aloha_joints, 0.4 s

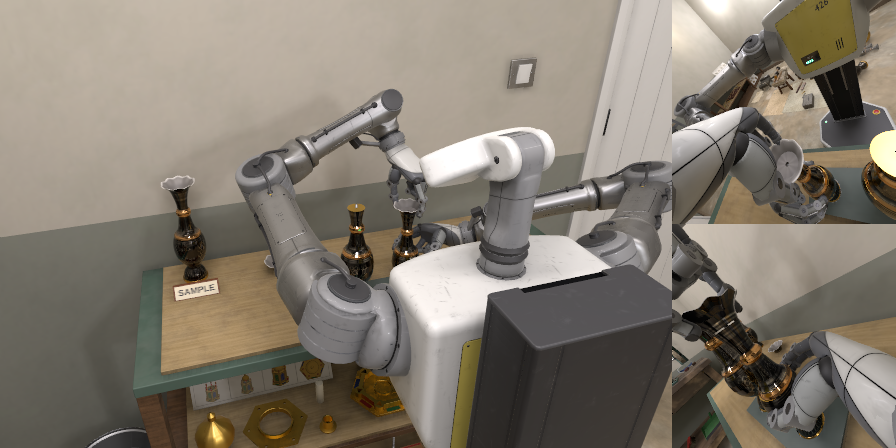R joints 68 73 -80 126 134 -3 23, 532 -73 902, -31 87 -37, 94 34 0, 61, tips 12 10 134, 26 86 135, 7 89 135, -11 47 60. L joints 94 30 -56 86 131 -94 -66, 529 -66 1038, 1 -1 -100, 87 50 0, 37, tips 13 -14 134, 17 -85 135, 7 -48 68, -11 -46 60. Torso joints 606. Base. Camera -467 383 1593, 85 -23 -48, -28 -96 -3
[1.636, 0.517, -0.976, 1.497, 2.286, -1.647, -1.153, 0.35, 0.013, -0.014, 0.134, 0.017, -0.085, 0.135, 0.007, -0.048, 0.068, -0.011, -0.046, 0.060, 1.178, 1.270, -1.398, 2.198, 2.333, -0.047, 0.396, 0.59, 0.012, 0.010, 0.134, 0.026, 0.086, 0.135, 0.007, 0.089, 0.135, -0.011, 0.047, 0.060, 0.606, 0.000, 0.000, 0.000]

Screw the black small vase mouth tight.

[1.636, 0.536, -0.980, 1.520, 2.278, -1.603, -1.070, 0.37, 0.013, -0.013, 0.134, 0.017, -0.088, 0.135, 0.007, -0.048, 0.068, -0.011, -0.046, 0.060, 1.177, 1.265, -1.405, 2.196, 2.330, -0.042, 0.391, 0.45, 0.019, 0.035, 0.131, 0.024, 0.072, 0.133, 0.007, 0.077, 0.132, -0.011, 0.047, 0.060, 0.605, 0.000, 0.000, 0.000]
